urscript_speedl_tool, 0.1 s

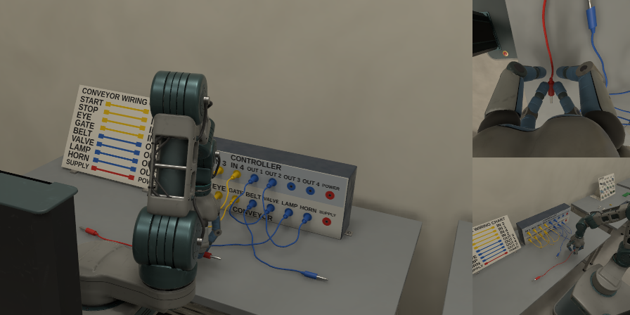R -66 753 1209, -1 100 1, 93 1 36, 25, tips 0 -26 157, 26 0 157, 0 18 159, -19 0 159. Base. Camera 1625, 2 38 92, 100 -5 0

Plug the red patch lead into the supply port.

speedl(in_tool([-0.170, 0.195, 0.000, 0.00, 0.00, 0.00]), a=5)
rq_move(238)
set_thumb([0.000, 0.000, 0.000])
set_index([0.000, 0.000, 0.000])
set_middle([0.000, 0.000, 0.000])
set_ring([0.000, 0.000, 0.000])
set_base([0.000, 0.000, 0.00])
